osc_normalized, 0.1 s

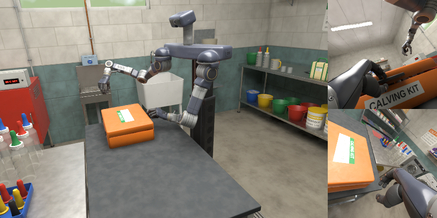R 378 -607 244, 7 4 -100, 83 55 9, 24, tips 15 28 124, 24 67 125, 7 67 125, -10 40 66, -21 39 60. L 221 -220 108, 57 -72 -39, -43 14 -89, 16, tips 15 -31 124, 24 -60 125, 6 -64 126, -10 -40 66, -22 -39 59. Base. Camera 1047 1043 741, -57 -74 -36, -78 62 -4

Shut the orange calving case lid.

[0.000, 0.000, 0.000, 0.000, 0.000, 0.000, 0.50, 0.000, 0.000, 0.000, 0.000, 0.000, 0.000, 0.000, 0.000, 0.000, 0.000, 0.000, 0.000, 0.000, 0.000, 0.000, 0.000, 0.001, 0.002, 0.000, 0.000, 0.000, 0.53, 0.000, 0.000, 0.000, 0.000, -0.012, 0.000, 0.002, -0.010, 0.000, 0.000, 0.000, 0.000, 0.000, 0.000, 0.000, 0.000, 0.000, 0.000]
